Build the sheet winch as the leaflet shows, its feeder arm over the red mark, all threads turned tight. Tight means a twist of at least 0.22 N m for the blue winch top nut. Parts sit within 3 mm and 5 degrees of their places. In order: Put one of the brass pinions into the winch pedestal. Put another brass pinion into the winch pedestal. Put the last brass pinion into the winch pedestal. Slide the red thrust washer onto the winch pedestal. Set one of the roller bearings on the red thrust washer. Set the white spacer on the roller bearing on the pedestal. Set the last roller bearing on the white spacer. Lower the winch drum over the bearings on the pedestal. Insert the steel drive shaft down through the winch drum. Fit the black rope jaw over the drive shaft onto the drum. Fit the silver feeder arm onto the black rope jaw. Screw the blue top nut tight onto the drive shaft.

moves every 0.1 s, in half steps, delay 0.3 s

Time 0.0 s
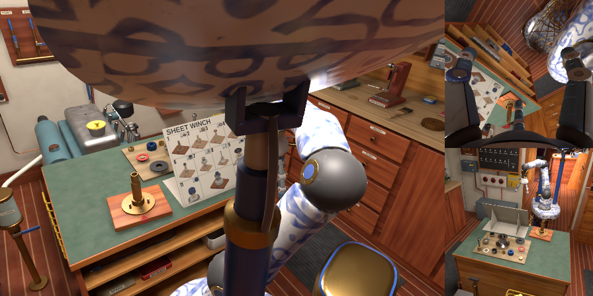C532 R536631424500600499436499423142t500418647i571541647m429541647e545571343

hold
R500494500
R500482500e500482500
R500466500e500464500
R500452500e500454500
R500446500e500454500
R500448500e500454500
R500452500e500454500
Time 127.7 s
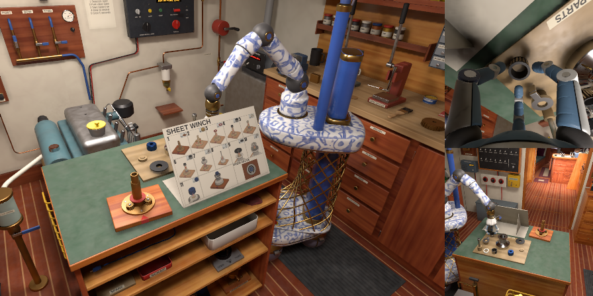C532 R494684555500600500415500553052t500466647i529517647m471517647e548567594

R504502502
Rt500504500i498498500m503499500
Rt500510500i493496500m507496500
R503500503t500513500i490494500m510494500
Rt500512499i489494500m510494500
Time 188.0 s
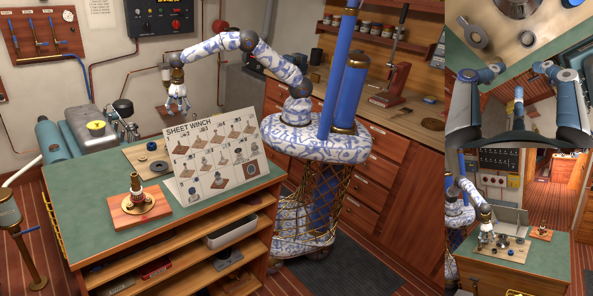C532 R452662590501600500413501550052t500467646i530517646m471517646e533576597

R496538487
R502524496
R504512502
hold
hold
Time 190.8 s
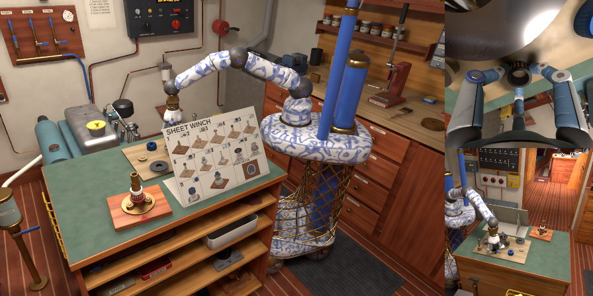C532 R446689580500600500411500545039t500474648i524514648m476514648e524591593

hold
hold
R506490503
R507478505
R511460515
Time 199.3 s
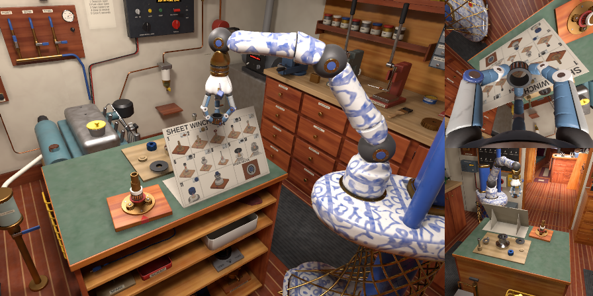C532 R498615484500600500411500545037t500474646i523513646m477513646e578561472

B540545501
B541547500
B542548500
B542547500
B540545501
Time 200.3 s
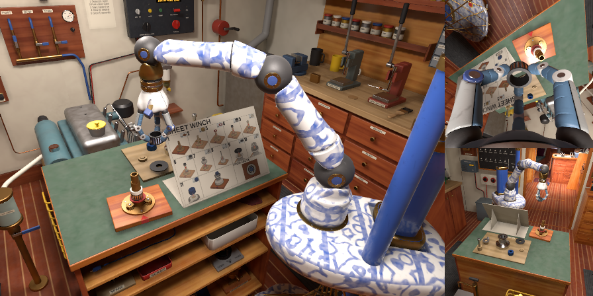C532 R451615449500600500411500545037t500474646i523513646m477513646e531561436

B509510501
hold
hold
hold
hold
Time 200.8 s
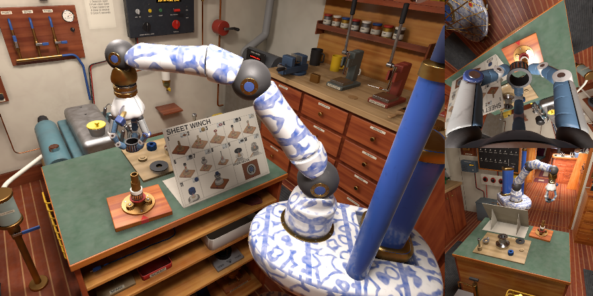C532 R438616439500600500411500545037t500474646i523513646m477513646e519561427

hold
Ri485489492m514490493
hold
hold
R498508504
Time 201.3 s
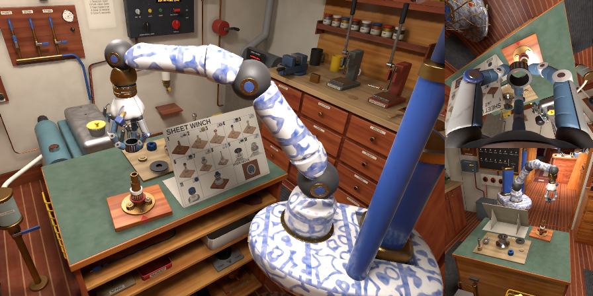C532 R439615439500600500411500545037t500474646i523513646m477513646e519561427

R495518513
R490534525i486490493
R486550535
R481572547
R476586554
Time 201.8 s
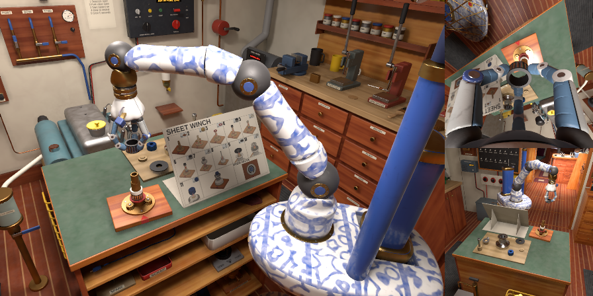C532 R438617440500600500411500545037t500473646i523512646m477512646e518561427

R476586554
R479578549
R484568539
R489556529
R494536517
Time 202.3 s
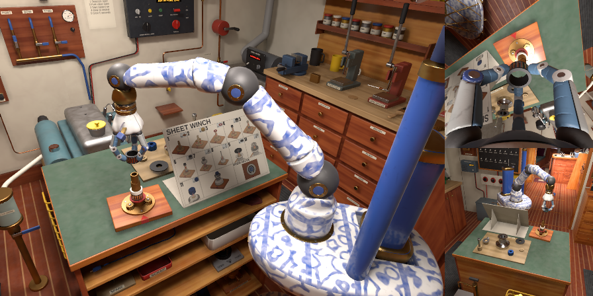C532 R433636452500600500411501545037t500473646i523512646m477512646e512568433

R497522508
hold
hold
R500500500
hold
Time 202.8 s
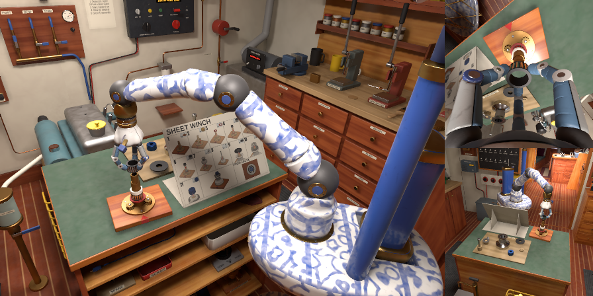C532 R430648458500600500411500545037t500473646i523512646m477512646e508573436

hold
R500498500
R500502500
R500512500500500497500
R500528500
R499546501
R500554500
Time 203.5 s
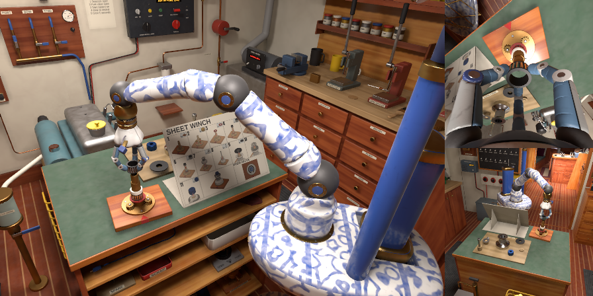C532 R430649459500600500411500545037t500473646i523512646m477512646e508574436

R500552500
R500546500
R500544500
R500540500
R500530500
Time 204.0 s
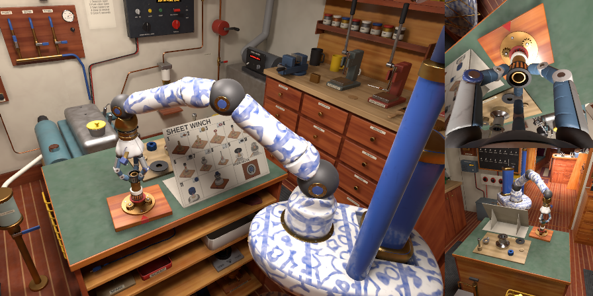C532 R430660459501600500411501545037t500473646i523512646m477512646e505577437

R500516500t500506498i493495497m507495497
Rt500501500i499500500m501500500
Rt500499500i501500500m499501500
Rt500499500i501501500m499501500
Rt500498500i501501500m498501500
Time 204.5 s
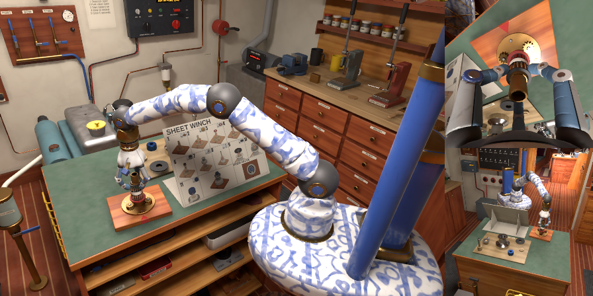C532 R430669459501600500411501545038t500473646i524512646m477512646e503579437

Rt500498500i502501500m498501500
hold
Rt500498500i502501500m498501500
Ri501501500m499501500
Ri501502500m499501500
Rm499501500
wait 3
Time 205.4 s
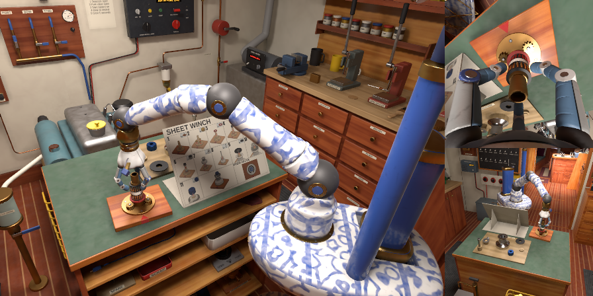C532 R430669459501600500411501545048t500468647i528516646m472515646e503579437

hold
R499498499
R497498497
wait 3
R500490500
R500480500
R500464500
R501448499
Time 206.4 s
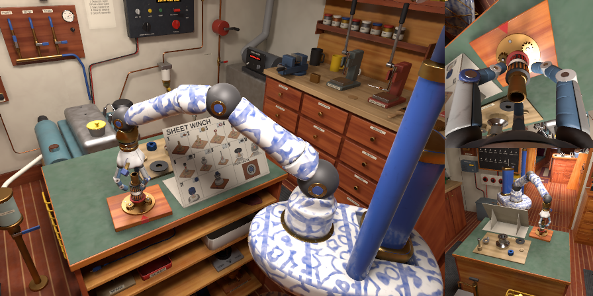C532 R430669458501600500411501545049t500468647i528516646m472516646e503580437

R506428495
R508414488
R511404479
R517404471t500497500i503501500m498502500
R520406466t500491500i507504500m493505500
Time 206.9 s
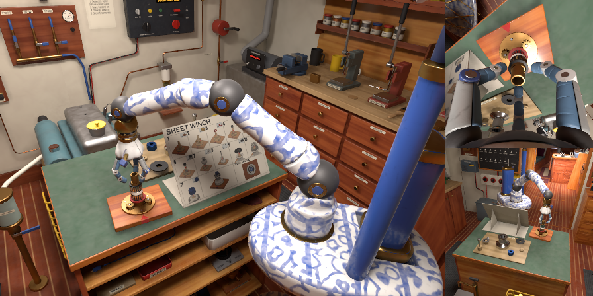C532 R430658458501600500411501545049t500468647i528516646m472516646e505576436

R522410459t500486500i512507500m488507500
R522420459500500500500t500483500i515509500m485509500
R522432461t500487500i512507500m488507500
R520448466t500492500
R514460471
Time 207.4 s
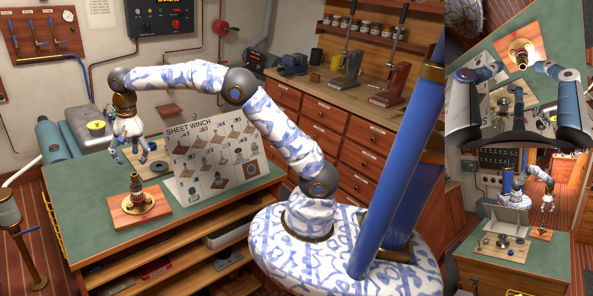C532 R434634450501600500411500545063t500460647i534519647m466520646e513567431

R509472481i502501500
R505484487
R503494494
R501498499499500501500
hold
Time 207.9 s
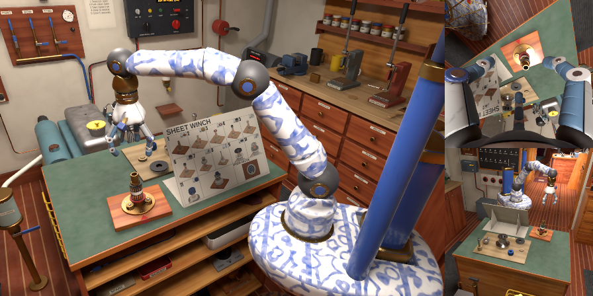C532 R438621442500600500411500545090t500447647i546526647m454526646e518561428

hold
hold
B498497500
B493492501
B488487502
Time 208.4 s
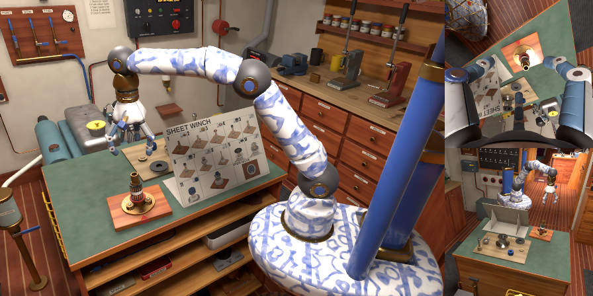C532 R439620441500600500411500545091t500447647i546527647m454526646e519561427

B483481502
B479476502
B474471503
B471468504
B468465504
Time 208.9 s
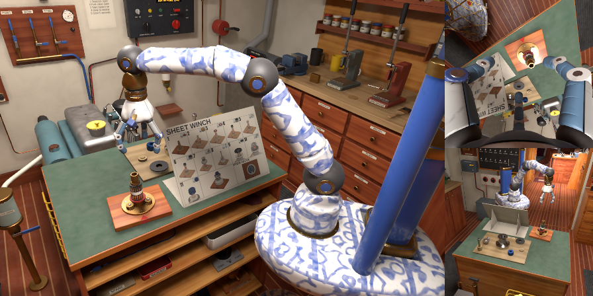C532 R445620445500600500410500545091t500447647i546527647m454526646e524561431

B467463504
B465460504
B464459505
B464460505
B465461505
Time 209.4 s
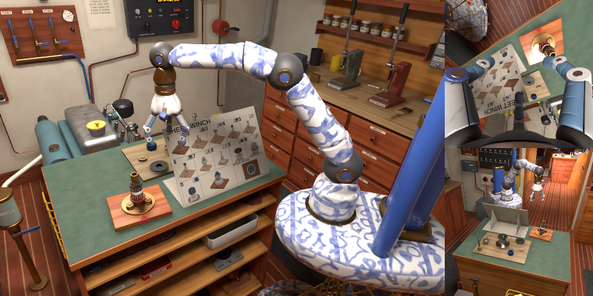C532 R464620458500600500410500543091t500447647i546527647m454526646e542561444

B466462504
B468464504
B471467503
B475472503
B478476503
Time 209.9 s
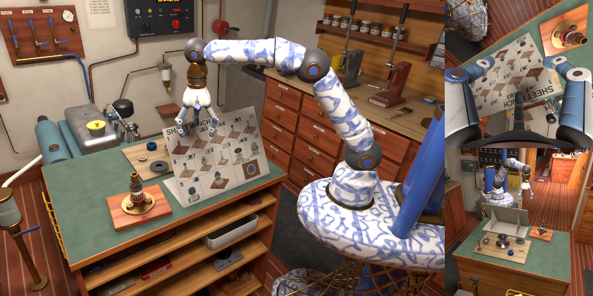C532 R485620473500600500409500542091t500447647i546527647m454526646e564561460

B483481502
B487486501
B493492501
B497496501
B499494502
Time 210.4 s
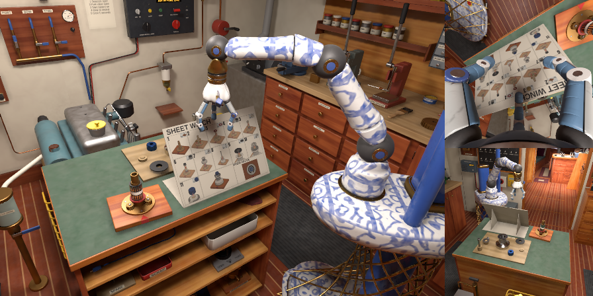C532 R499620482500600500409500541091t500447647i546527647m454526646e578561471

B498488504
B496479508
B494471511
B493463513
B495455518
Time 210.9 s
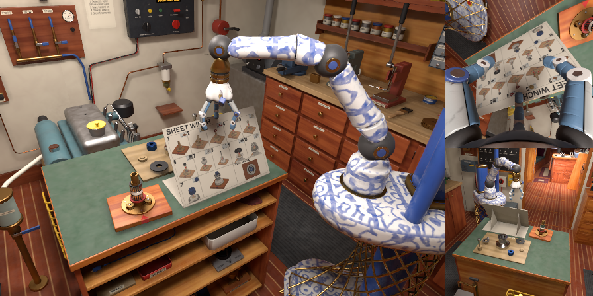C532 R501620485500600500408500540091t500447647i546527647m454526646e581561475

B495446525
B491438526
B489436526
B489442520
B491448517
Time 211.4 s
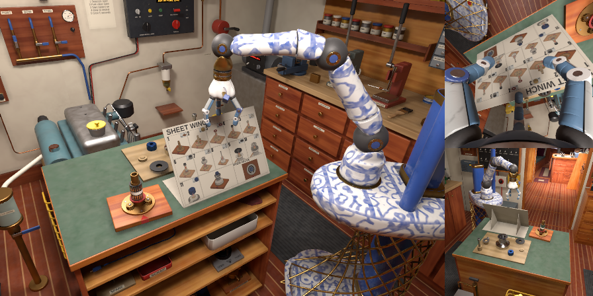C532 R503620491501600501407500537091t500447647i546527647m454526646e590558489

B492453518
B492455517
B492458515
B493462513
B494467512
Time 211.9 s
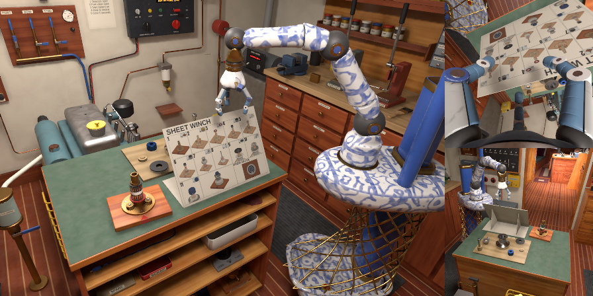C532 R513619515500600500404500528091t500447647i546527647m454526646e597558516

B496473510
B497481507
B498490504
B500495501
B505491501
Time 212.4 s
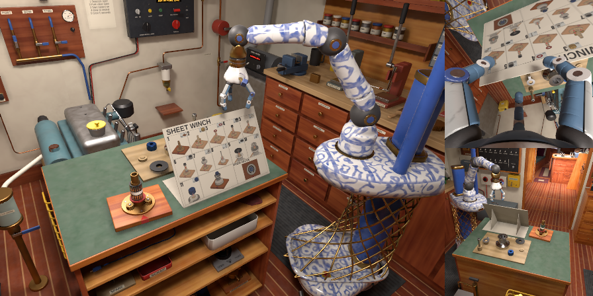C532 R516620526500600500403500524091t500447647i546527647m454526646e601558532

B511481501
B516470502
B521461503
B526453504
B530447504
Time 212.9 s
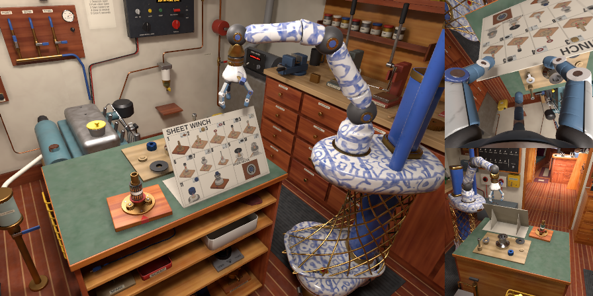C532 R513620531500600500403500523091t500447647i546527647m454526646e599558538

B532443504
B533441505
B533440505
B532441505
B531445504
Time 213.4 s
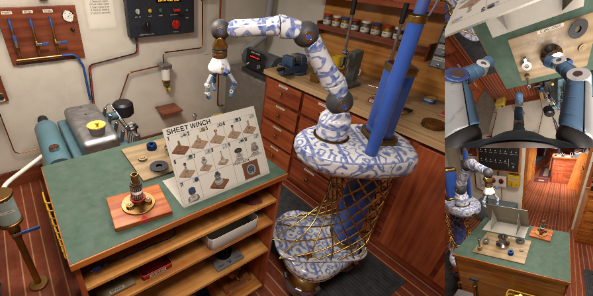C532 R498620555500600500402500522091t500447647i546527647m454526646e584558561

B527451504
B523459503
B518468502
B513478501
B507488501
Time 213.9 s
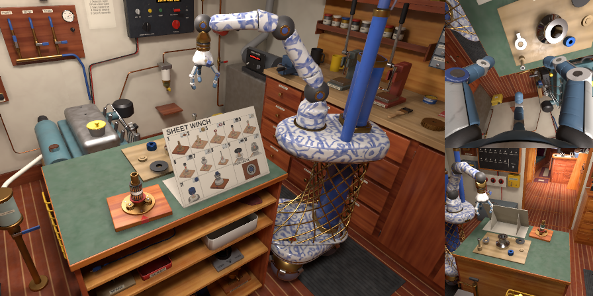C532 R481620580500600500402500521091t500447647i546527647m454526646e567558588

hold
hold
hold
hold
hold
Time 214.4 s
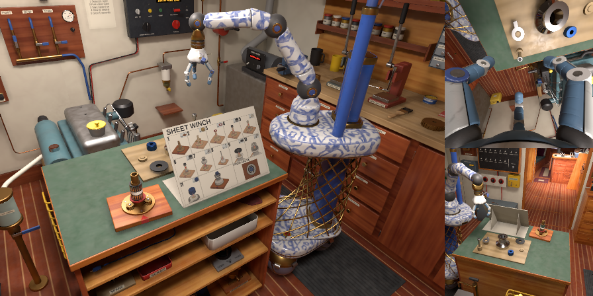C532 R476620587500600500402500520091t500447647i546527647m454526646e560558598

hold
R501508497
R495516491
R487530480
R479544468
R469560457
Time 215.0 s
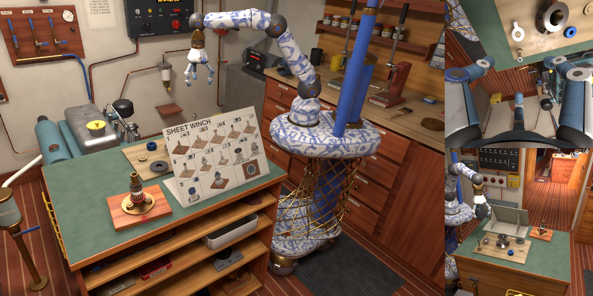C532 R476620587500600500402500520091t500447647i546527647m454526646e560559597

R465572448
R460580444499500503500
R461582441
R462582443
R463584445
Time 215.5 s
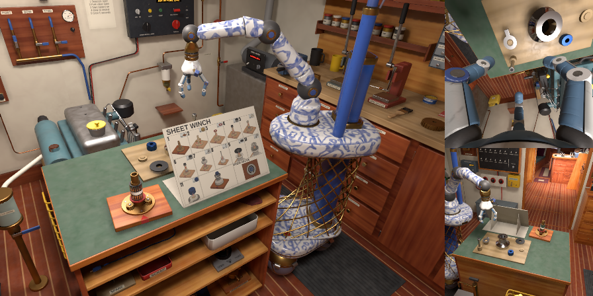C532 R469632577501600500402501520091t500447647i546527647m454526646e552565593

R467580449
R474572457
R482560469
R489550479
R499536489
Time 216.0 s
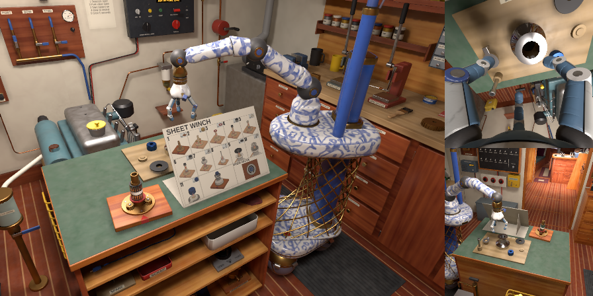C532 R457653561500600500402500520091t500447647i546527647m454526646e540582585

R505524497
R508512503
hold
hold
hold
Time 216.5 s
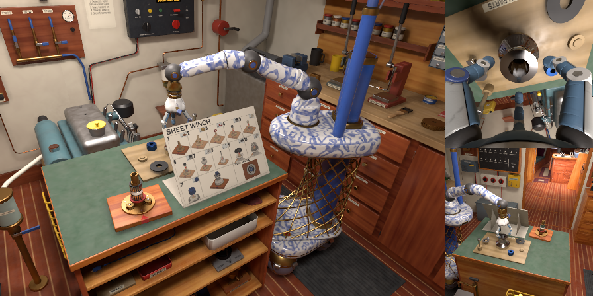C532 R453664555500600500402500520091t500447647i546527647m454526646e535592581

hold
hold
R511502508
hold
R511502508
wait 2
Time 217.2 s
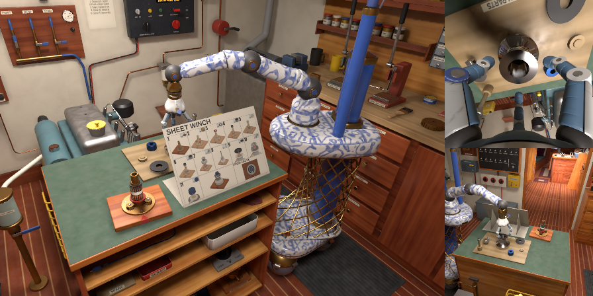C532 R453665555499600500402499520091t500447647i546527647m454526646e534592581

R512510505499500503500
R510520506
R510534506
R507548505
R507552505
R507546505
